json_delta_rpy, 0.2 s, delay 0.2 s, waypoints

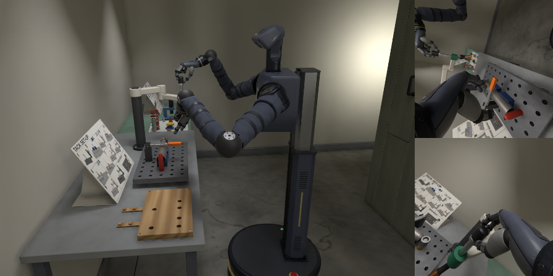R 535 -276 1223, 45 15 -88, 83 29 47, 24, tips 17 27 124, 25 71 126, 5 61 123, -10 42 57, -22 42 52. L 494 133 1054, 49 -10 -87, 20 98 0, 50, tips 15 -14 124, 23 -79 126, 6 -79 125, -10 -40 66, -21 -39 59. Base. Camera 247 1463 1495, 8 -94 -34, -100 -7 -3

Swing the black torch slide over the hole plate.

{"right": {"position": {"x": 14.0, "y": 81.3, "z": 0.0}, "rotation": {"roll": 0.2, "pitch": -0.4, "yaw": -13.9}, "grip": 0.00, "thumb": {"thumb_x": 2.2, "thumb_y": 40.1, "thumb_z": -18.0}, "index": {"index_x": -5.2, "index_y": -28.9, "index_z": -10.0}, "middle": {"middle_x": 0.7, "middle_y": -11.9, "middle_z": -5.7}, "ring": {"ring_x": -0.1, "ring_y": 0.1, "ring_z": -0.3}, "little": {"little_x": 0.5, "little_y": -0.4, "little_z": 0.4}}, "left": {"position": {"x": 0.9, "y": 0.3, "z": -0.9}, "rotation": {"roll": -0.3, "pitch": 0.2, "yaw": 0.6}, "grip": 0.53, "thumb": {"thumb_x": 0.0, "thumb_y": 0.2, "thumb_z": 0.0}, "index": {"index_x": 0.0, "index_y": 0.2, "index_z": 0.0}, "middle": {"middle_x": 0.0, "middle_y": -0.1, "middle_z": 0.0}, "ring": {"ring_x": -0.1, "ring_y": -0.1, "ring_z": -0.3}, "little": {"little_x": 0.5, "little_y": 0.0, "little_z": 0.3}}, "base": {"forward": 0.1, "left": 0.0, "turn_left": 0.0}}
